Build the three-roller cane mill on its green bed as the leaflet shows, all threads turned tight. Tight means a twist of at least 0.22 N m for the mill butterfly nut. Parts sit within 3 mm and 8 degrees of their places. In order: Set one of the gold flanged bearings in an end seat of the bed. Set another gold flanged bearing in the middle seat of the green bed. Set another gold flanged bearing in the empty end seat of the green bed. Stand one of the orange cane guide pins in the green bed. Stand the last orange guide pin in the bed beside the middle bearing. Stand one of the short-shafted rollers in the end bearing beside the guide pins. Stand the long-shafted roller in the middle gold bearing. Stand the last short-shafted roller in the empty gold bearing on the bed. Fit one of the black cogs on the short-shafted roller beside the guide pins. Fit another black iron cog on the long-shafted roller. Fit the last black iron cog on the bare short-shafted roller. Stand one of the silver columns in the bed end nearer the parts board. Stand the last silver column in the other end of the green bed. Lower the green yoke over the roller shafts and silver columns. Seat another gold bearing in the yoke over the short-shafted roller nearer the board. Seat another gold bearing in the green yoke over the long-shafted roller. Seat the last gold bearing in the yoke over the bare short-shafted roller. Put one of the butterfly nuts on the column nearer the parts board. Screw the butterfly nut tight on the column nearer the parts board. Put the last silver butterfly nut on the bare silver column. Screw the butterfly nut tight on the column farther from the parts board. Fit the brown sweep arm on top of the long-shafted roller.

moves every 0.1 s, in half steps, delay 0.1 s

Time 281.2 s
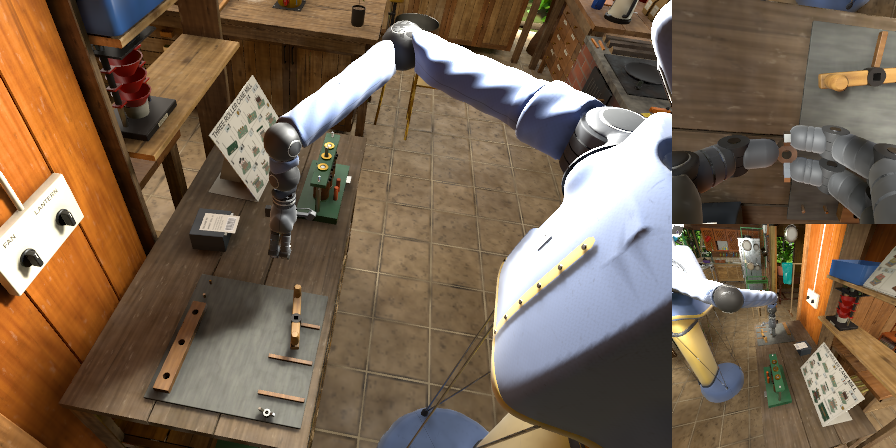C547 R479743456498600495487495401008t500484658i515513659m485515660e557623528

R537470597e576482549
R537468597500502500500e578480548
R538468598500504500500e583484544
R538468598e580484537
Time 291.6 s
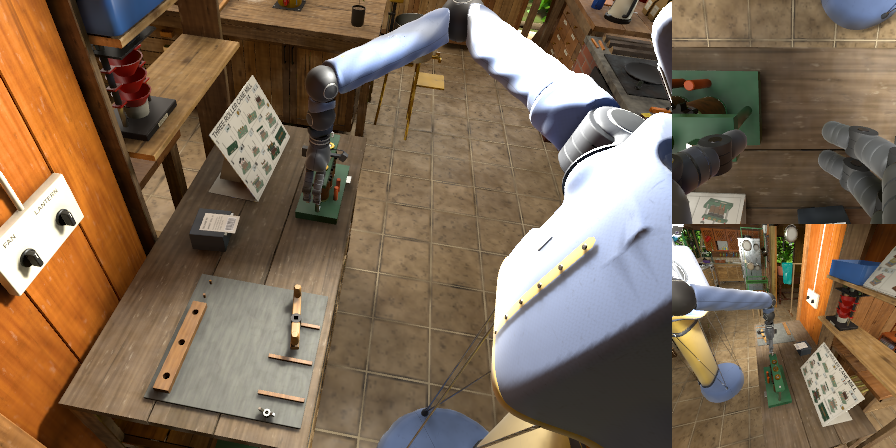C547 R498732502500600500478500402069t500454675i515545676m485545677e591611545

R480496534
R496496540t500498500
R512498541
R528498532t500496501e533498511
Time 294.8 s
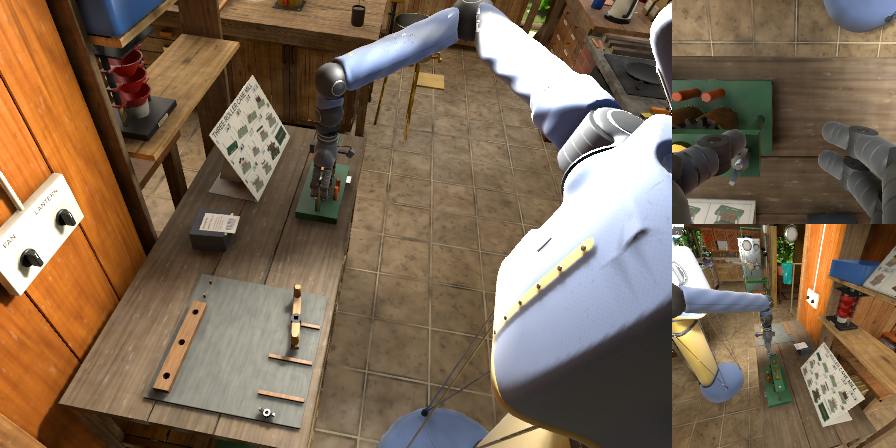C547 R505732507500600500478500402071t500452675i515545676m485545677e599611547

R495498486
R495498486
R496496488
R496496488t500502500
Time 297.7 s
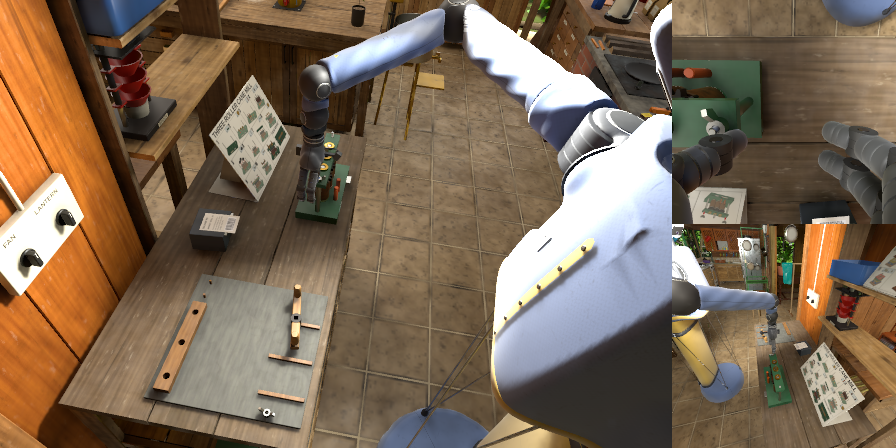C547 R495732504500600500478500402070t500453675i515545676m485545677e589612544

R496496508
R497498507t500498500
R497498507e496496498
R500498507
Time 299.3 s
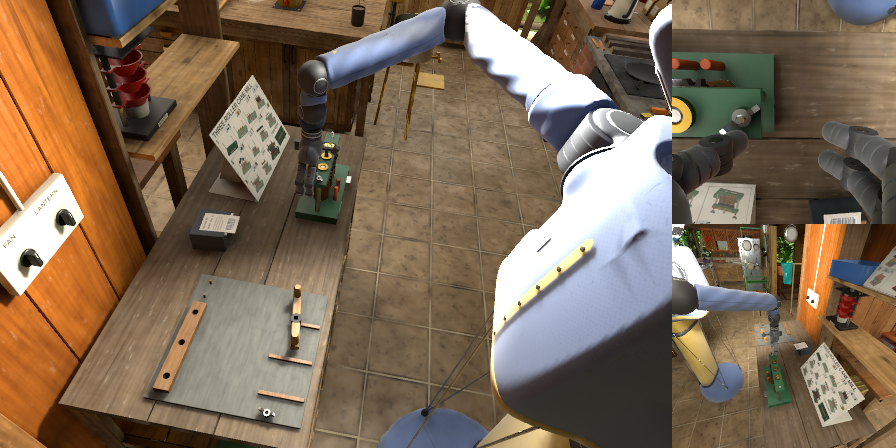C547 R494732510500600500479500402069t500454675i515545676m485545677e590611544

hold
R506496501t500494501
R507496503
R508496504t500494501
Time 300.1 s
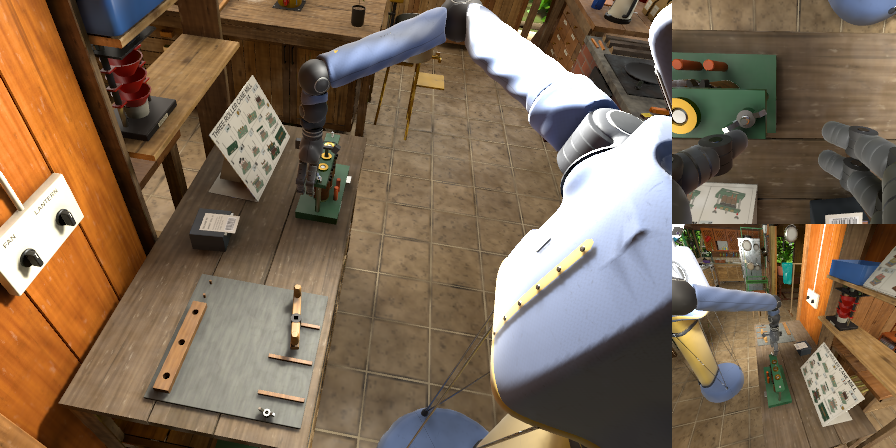C547 R494732511500600500479500402069t500454675i515545676m485545677e592611545

hold
hold
Rt500492501
hold
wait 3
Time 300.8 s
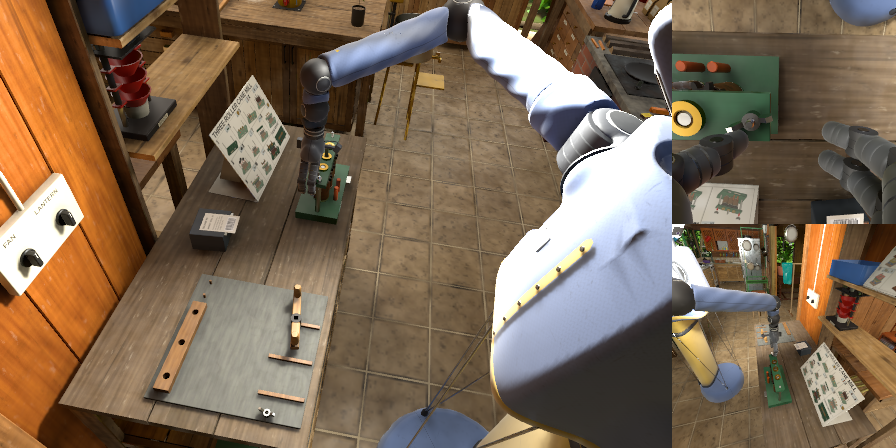C547 R495732512500600500480500402069t500454675i515545676m485545677e593611545

Rt500491500
R514498502
R515498504
R514498502
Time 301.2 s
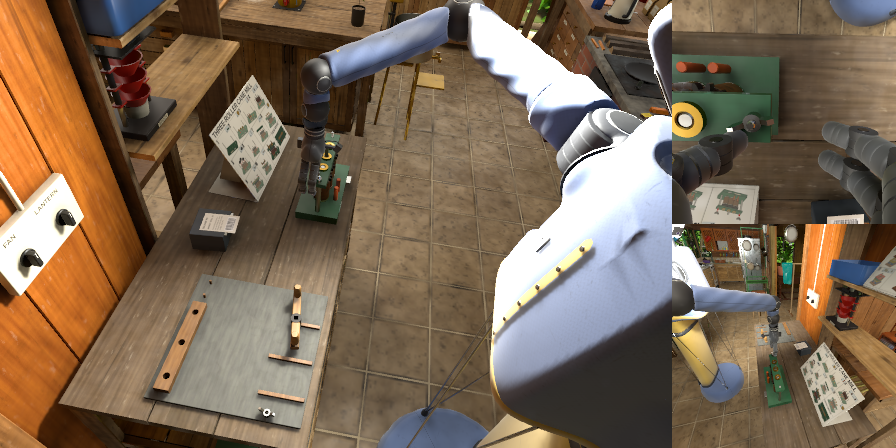C547 R496732512500600500480500402069t500454675i515545676m485545677e593611545

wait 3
R508498501t500491501
R507498500
hold
R511498502
R514498502
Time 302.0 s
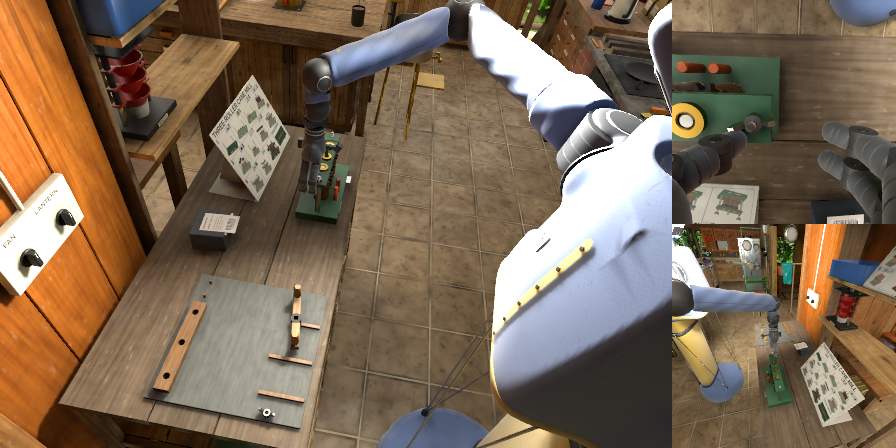C547 R496732512499600500480500402070t500453675i515545676m485545677e594611546

hold
hold
hold
R509498499
R506498498t500492500
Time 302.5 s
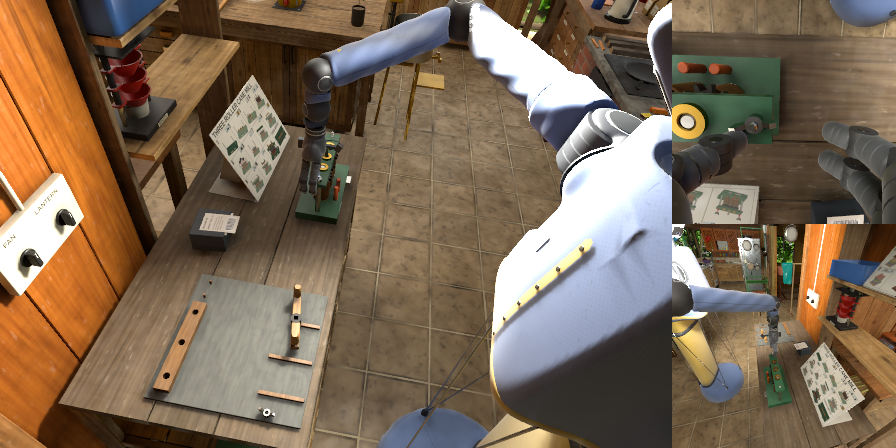C547 R496732513499600500480500402070t500453675i515545676m485545677e594611546

R507498500
R511498502
hold
hold
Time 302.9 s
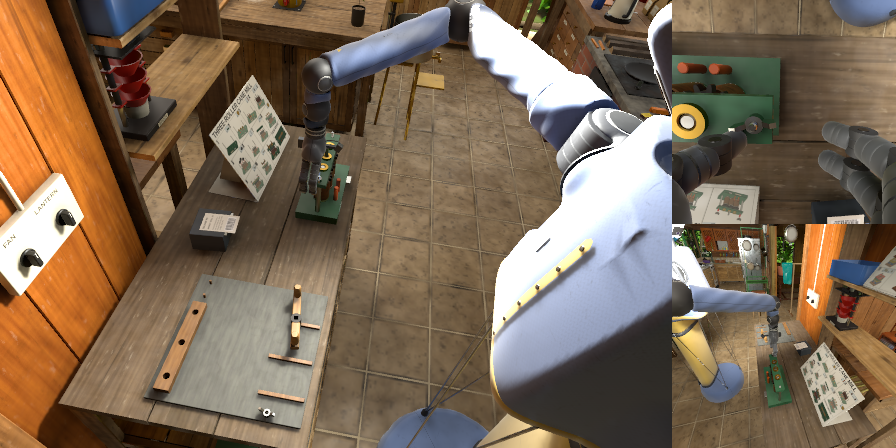C547 R496732513499600500480500402070t500453675i515545676m485545677e594611546

hold
Rt500493500
R509498499
hold
R510498500
R514498502
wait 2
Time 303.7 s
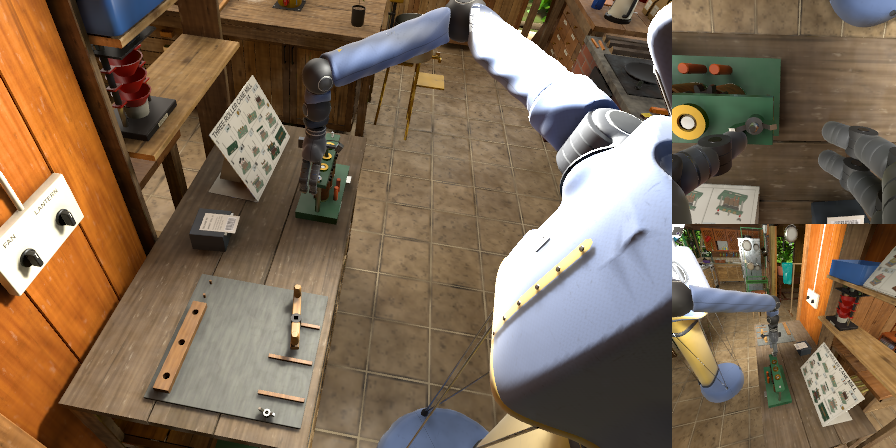C547 R496732513499600500480500402070t500453675i515545676m485545677e594611546

hold
Rt500493501
R507498500
R506498498t500494501
R509498499
R513498501
Rt500495500
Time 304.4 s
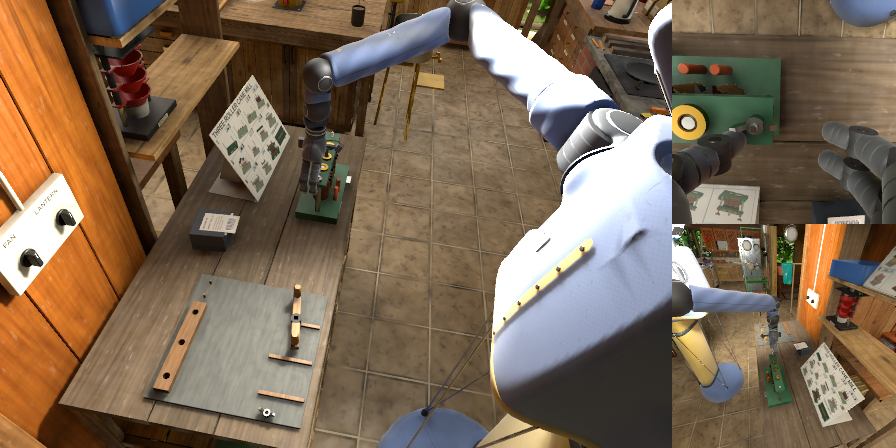C547 R496732513499600500480500402070t500453675i515545676m485545677e595611546

hold
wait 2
R508498497
Rt500495500
R509498499
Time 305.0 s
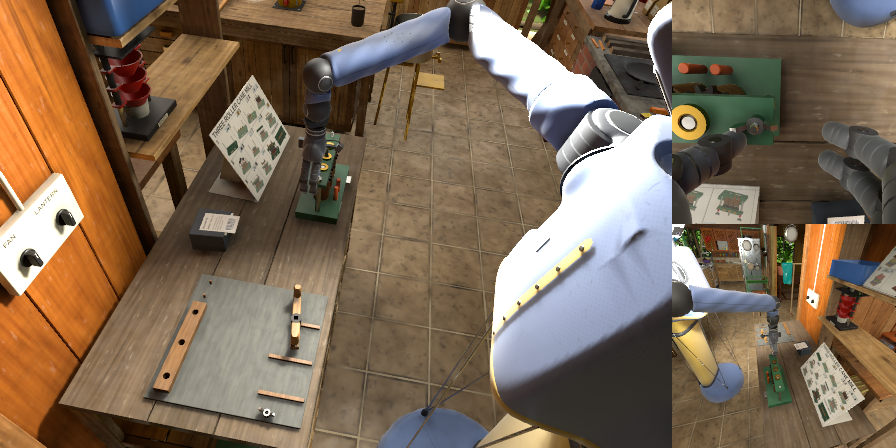C547 R496732513499600500480500402071t500452675i515545676m485545677e594611546

R513498501
hold
hold
hold
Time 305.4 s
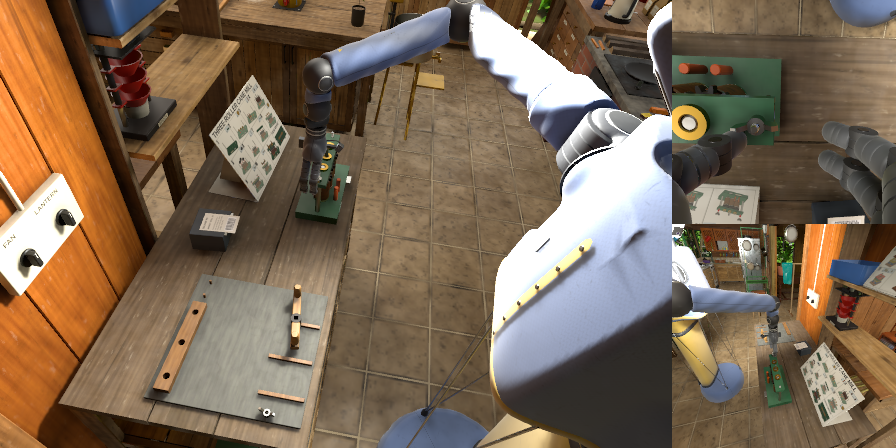C547 R497732513499600500480500402070t500453675i515545676m485545677e595611546

hold
R508498497t500496501
hold
R509498499
R513498501
Rt500496500
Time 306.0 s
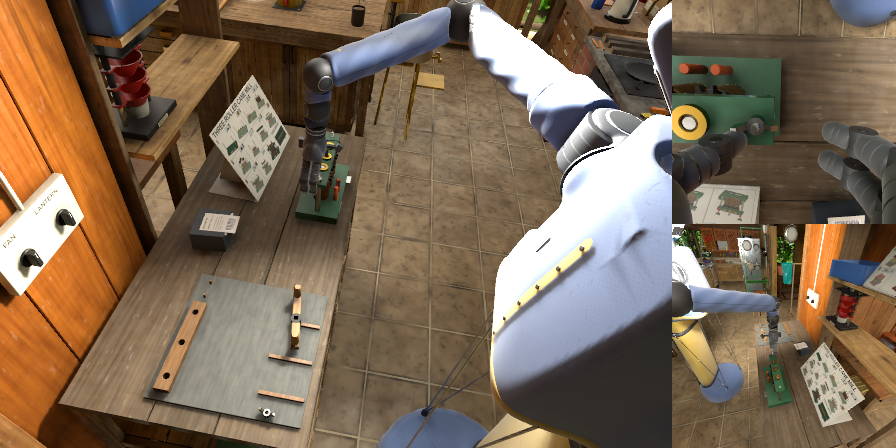C547 R496732513499600500480500402070t500453675i515545676m485545677e594611546

hold
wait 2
R516498498
R519498499
R520498498
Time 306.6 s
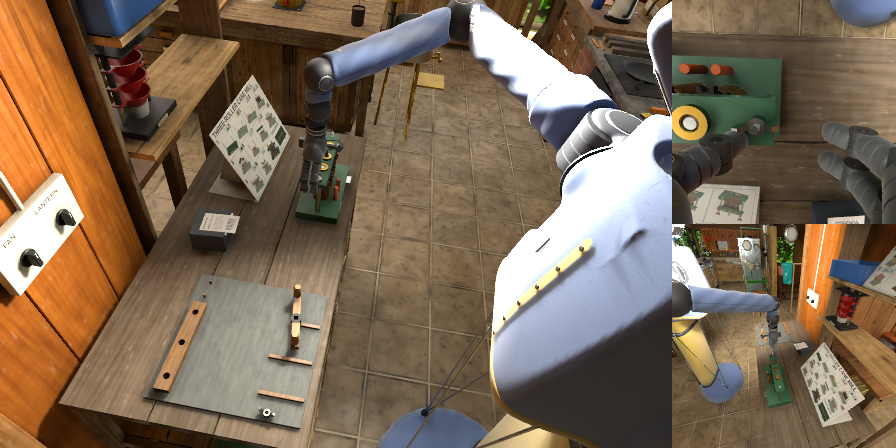C547 R497732513499600500480500402069t500454675i515545676m485545677e595612546

R520498498
R519498499
hold
Rt500495500
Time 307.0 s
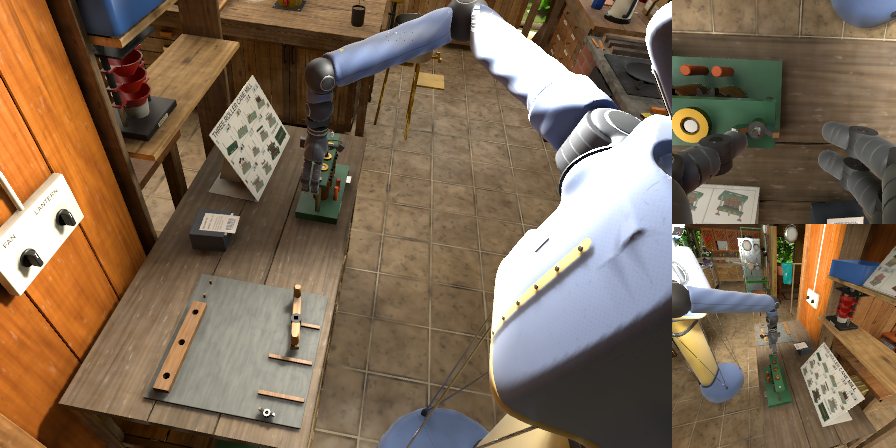C547 R497732513499600500481500402069t500454675i515545676m485545677e596612546

hold
hold
R497498492e478498493
R481496487
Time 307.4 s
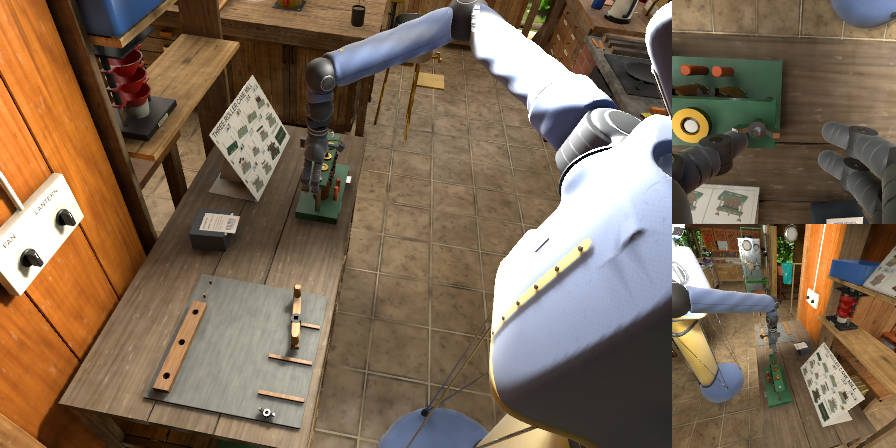C547 R497732513500600500481500402071t500452675i515545676m485545677e595611546

R482482488
R489468488t500501500
R493456466500510500500t500503500e485468493
R494458436500518500500t500504500e471460486
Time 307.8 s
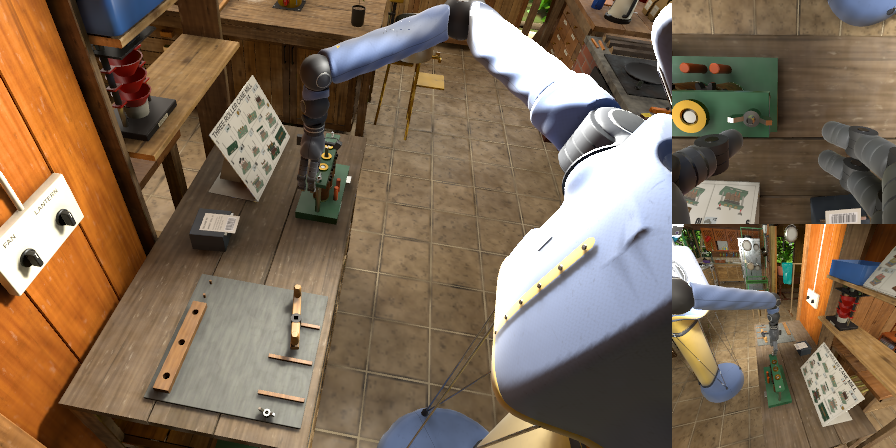C547 R495728511500600500478500403073t500450675i515545676m485545677e593610545

R491478408500520500500e458480483
R491504394500520500500e445502478
R489518390500522500500e438514475
R490524389500522500500t500504495i500496494m500496494e438520475
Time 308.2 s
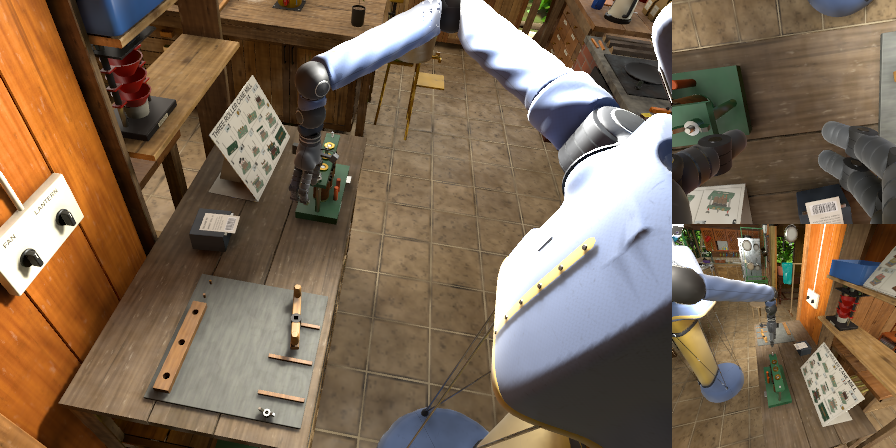C547 R492726488499600501461501408070t500453675i515545676m485545677e580605540

R491526391498522501500t500509490i500488484m500488484e439522472
R491524391498522501500t500511484i500489485e436524469
R490526389498522501500t500510488i500490491m500490490e434526466
R487526389498522501500i500498498m500498497e429528459
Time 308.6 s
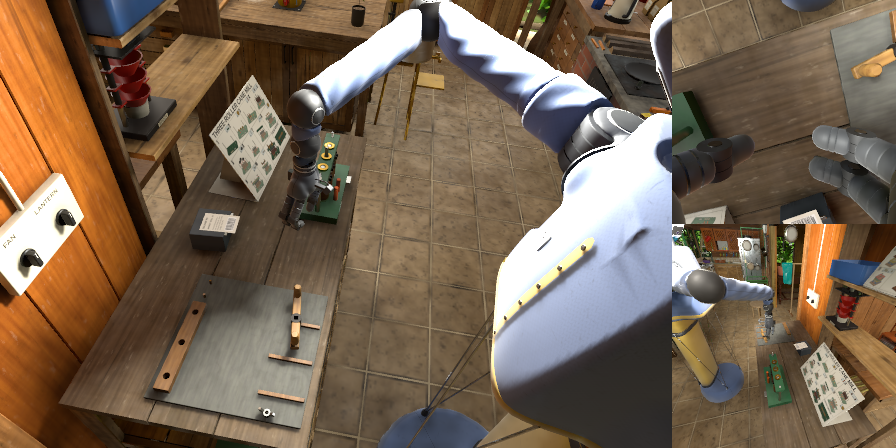C547 R490732468499600501448500415047t500464662i515533661m485533662e568608535

R490526389497522500500t500503498i500496499m500497499e429528455
R490524389498522501500t500503500m500497500e433528454
R491526391498522501500t500495505i500497499m500497499e434530451
R491526394498520501500t500502501i500498500m500498500
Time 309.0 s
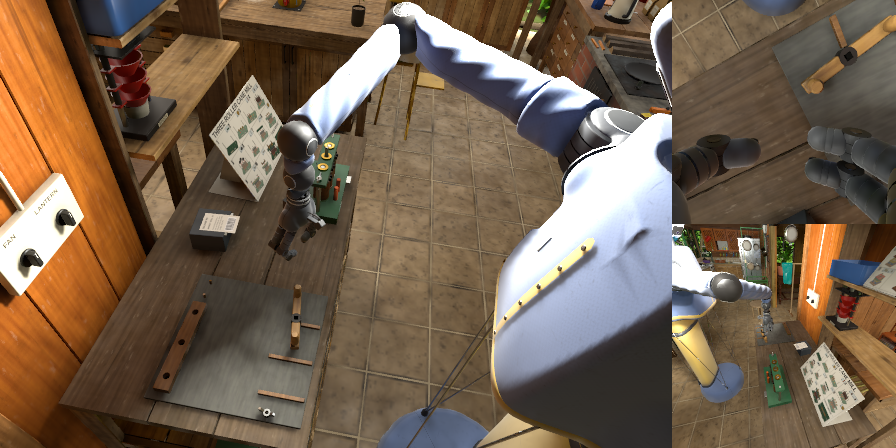C547 R487739444499600501434499425037t500469659i515529660m485529660e552613524

R489522390498520501500t500503499i500499500
R492530388498522501500
R489526390498522501500e434534431
R490526392498522501500e436528427
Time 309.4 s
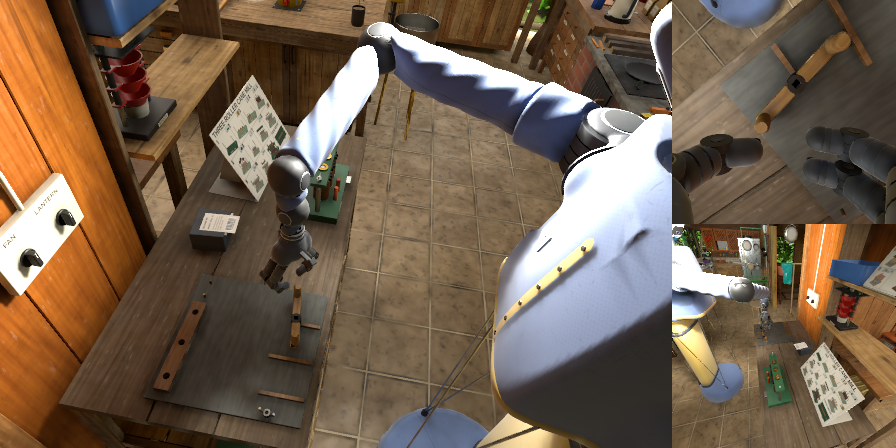C547 R484745417498600500421499439035t500471659i515528660m485528660e532622506

R491526391498522501500
R490526389500522503500
R491526391500522503500
R490526392498522501500e450538415
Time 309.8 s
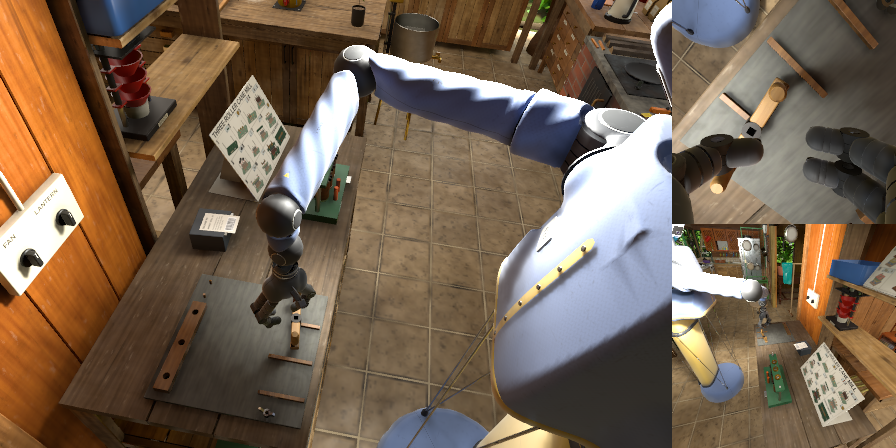C547 R481751397497600500413498451034t500471659i515528660m485528660e522628493

R489526390498522501500e452534411
R489526390498522501500e458536412
R490526392498520501500e463538413
R490526392500520503500e464530408
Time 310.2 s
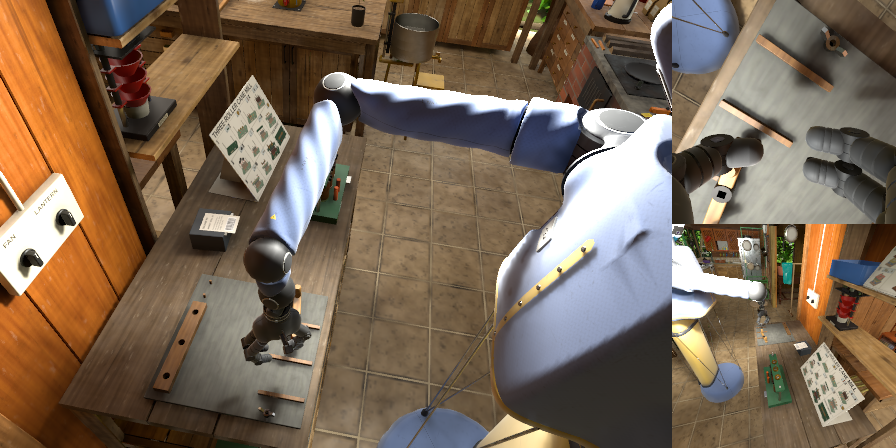C547 R479757373497600500406498467034t500471659i515528660m485528660e511635473

R491526394500522503500e462506397
R493528400498520501500e468504403
R492530420498516501500e482520429
R496534446498512501500e493534451
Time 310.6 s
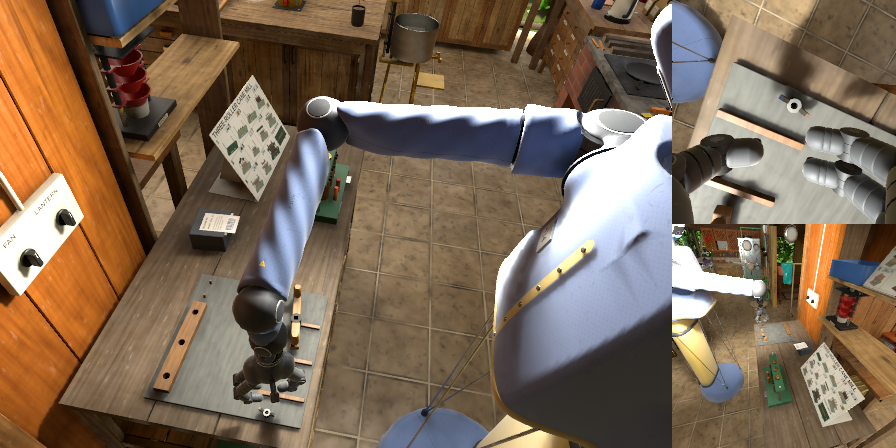C547 R476764351497600500402497481034t500471659i515528660m485528660e503638451

R499532474
R501524492
R503514500
hold
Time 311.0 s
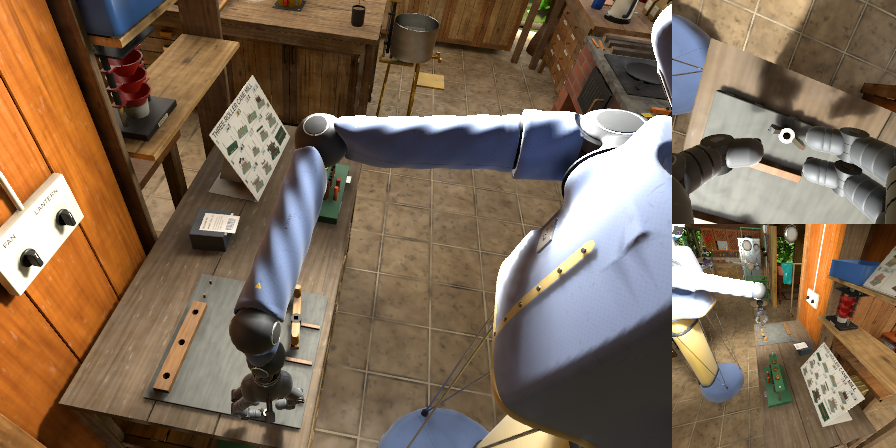C547 R476770346497600500401497485034t500471659i515528660m485528660e502644444

hold
hold
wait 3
R502500499
hold
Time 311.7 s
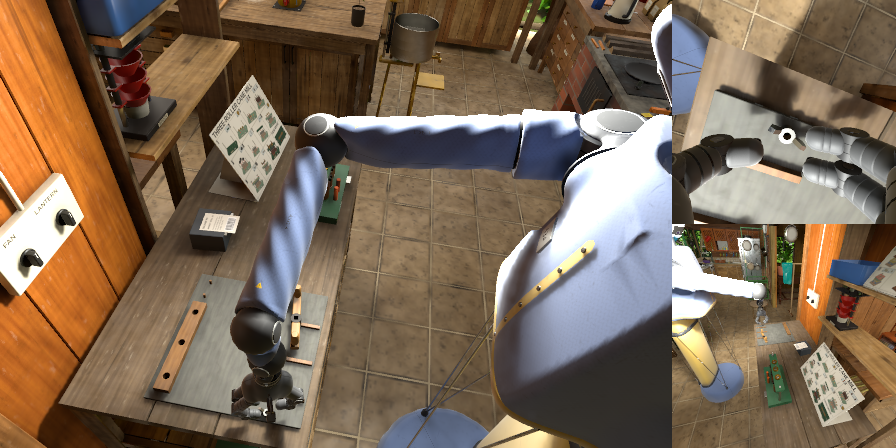C547 R476770347496600500401496485034t500471659i515528660m485528660e502644444

hold
hold
R503502483
R505508469500498500500
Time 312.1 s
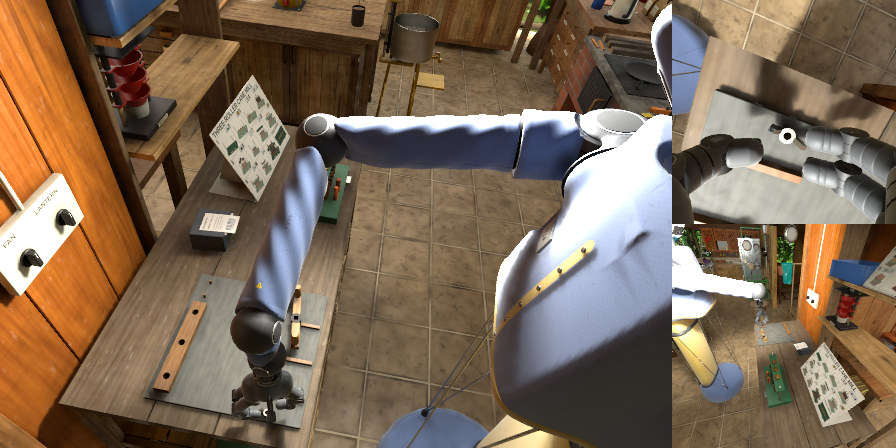C547 R476771347496600500401496485034t500471659i515528660m485528660e502645444

R505520469501496502500
R505530479
R505530489500498500500
R502522499e502512496
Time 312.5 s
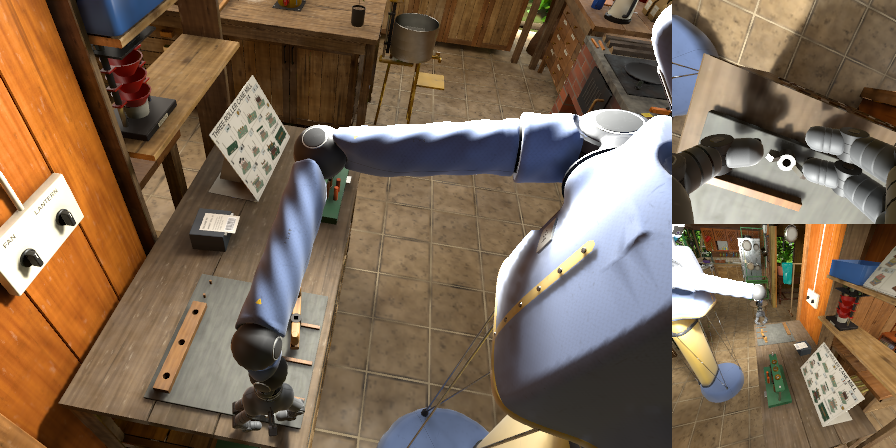C547 R477776341496600500402496483034t500471659i515528660m485528660e502648439

R501508512
R502500520
R505498524
R507498520t500503500i500497500m500497500
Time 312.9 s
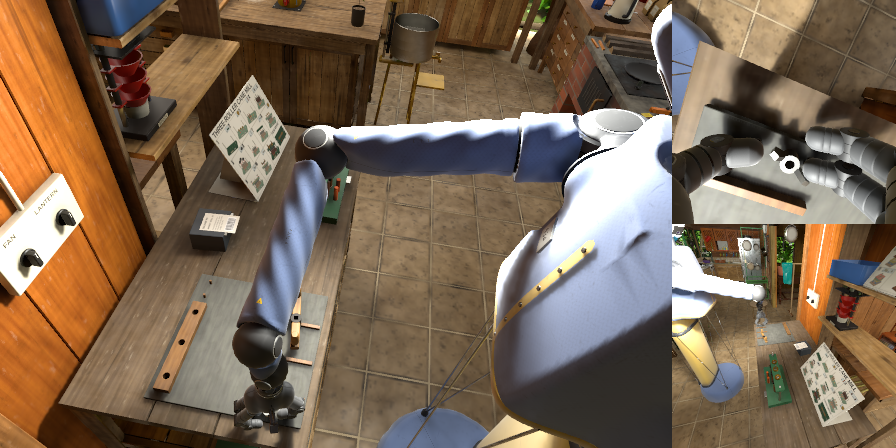C547 R477778345496600500402496483034t500471659i515528660m485528660e503649442

R506498515t500502499i500498500m500497499
R506498513t500502500i500497500m500497500
R508498511t500503500i500496500m500496500
R507498510t500500499i500499500m500499500
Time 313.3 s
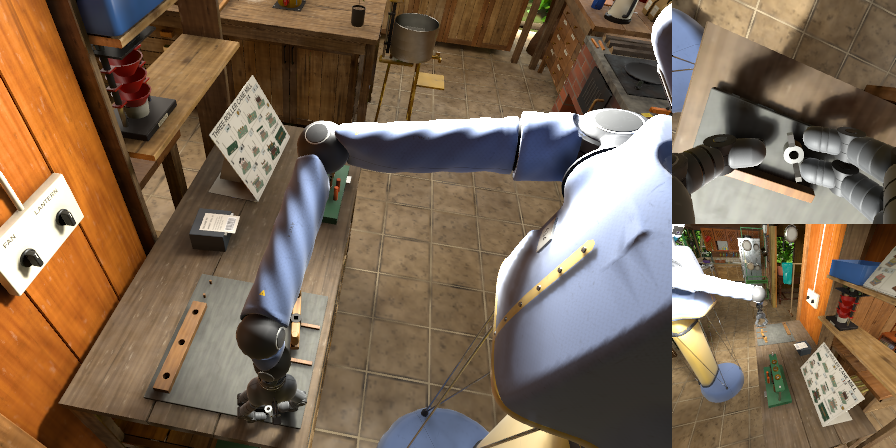C547 R478778349496600499402496483028t500474659i515524660m485524660e503649445

R498498504t500506497i500495498m500494498
R489498495t500504500i500496500m500496500
hold
Rt500500501i500499500m500499500
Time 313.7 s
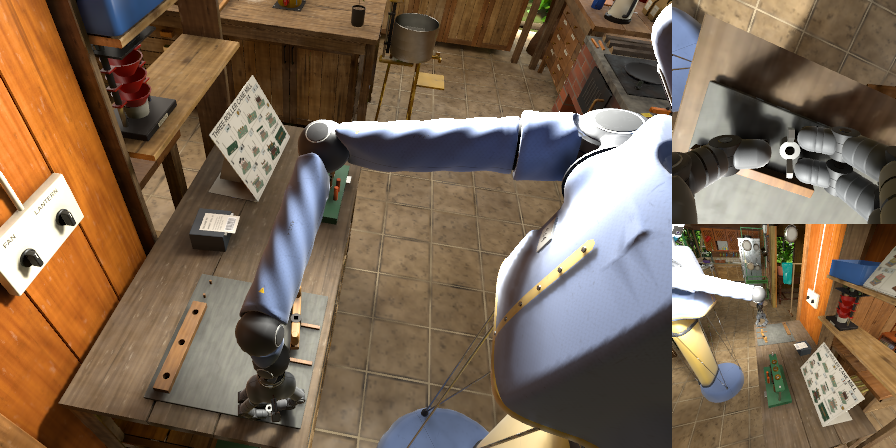C547 R477778349496600500402496483019t500478658i515520659m485520660e503649445

R500498497t500506497i500494498m500494498
Rt500500499i500499500m500499500
Rt500498501i500501501m500501501
Rt500498502
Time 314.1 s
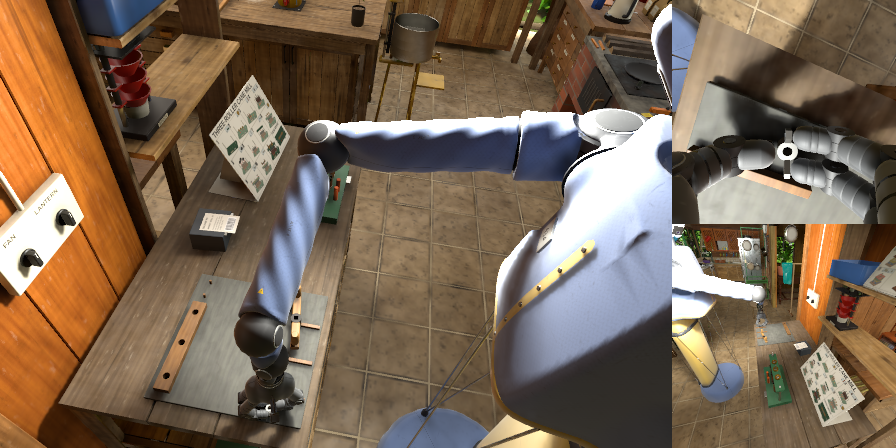C547 R477778349496600500402496483016t500479657i515518659m485518659e503649445

R500500497
hold
R500500497t500505500i500496500m500496500
R500500497t500506500m500495500
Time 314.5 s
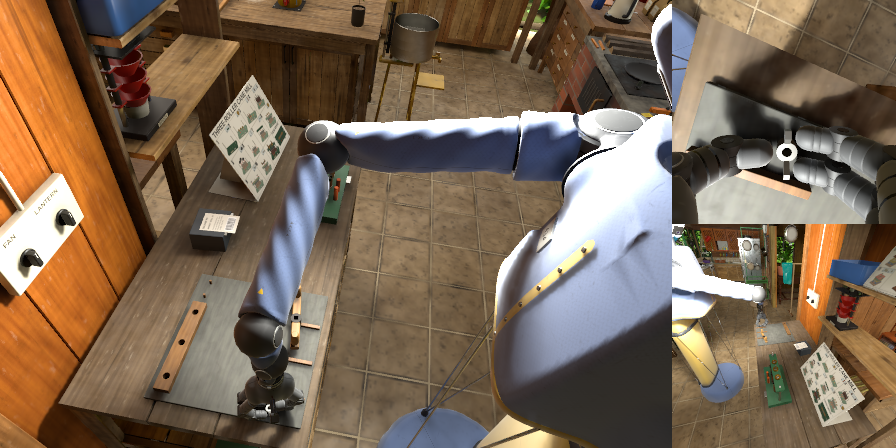C547 R476779349496600500402496483017t500479658i515519660m485519660e503649445

Ri500495500m500495500
Rt500504500i500495500m500495500
Rt500499500i500501500m500499500
Rt500500499i500500499m500499499
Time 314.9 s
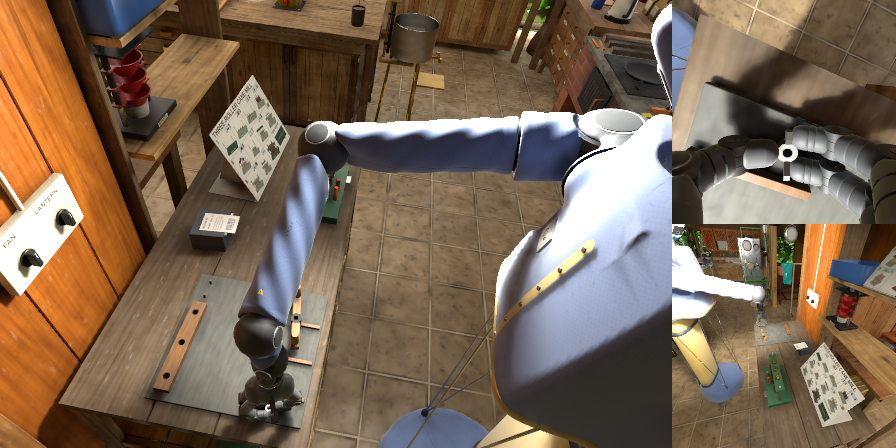C547 R476779349496600500402496483009t500484659i515515660m485515661e503650445

R502500499t500502498i500498499m500497498
Rt500504498i500497499m500497498
R502500499
Ri500497499m500496499
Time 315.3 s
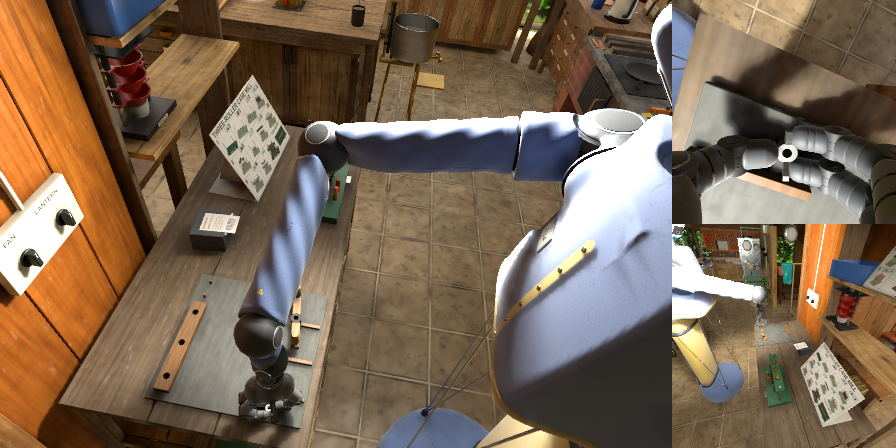C547 R476779349496600500402496483008t500484658i515515660m485514660e503650445

R502500496t500504499
hold
Rt500504498
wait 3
R502484499
R501466502
R503442510500494500500
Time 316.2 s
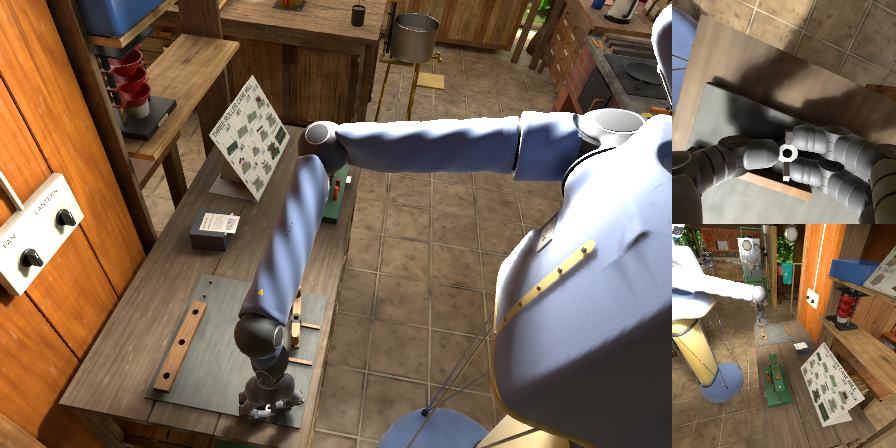C547 R477778349496600500402496483007t500484658i515514660m485514660e503649445

R506426525500490500500e501448539
R511426554500486500500e507442559
R514434578502484499500e518446581
R515448594502484499500e526456589
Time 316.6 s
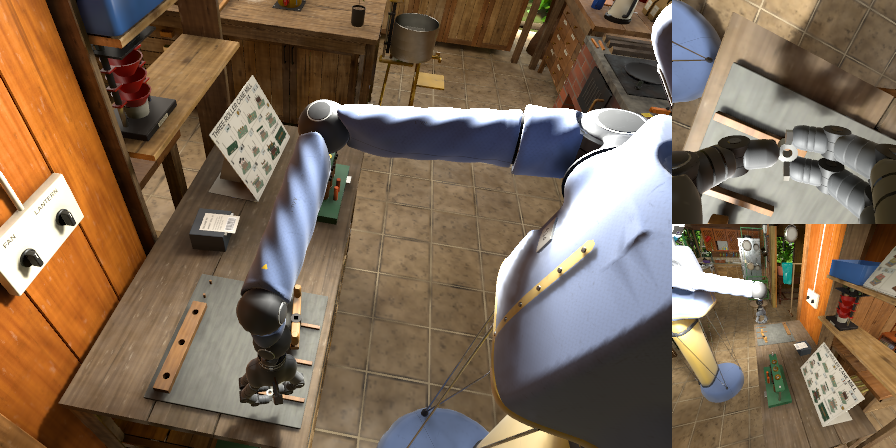C547 R478764355495600499403495476007t500484658i515514660m485514660e504639454

R514458600500486497500e534458596
R516468602500486497500e539466593
R517472603502484499500e544466594
R520476604502484499500e550470595
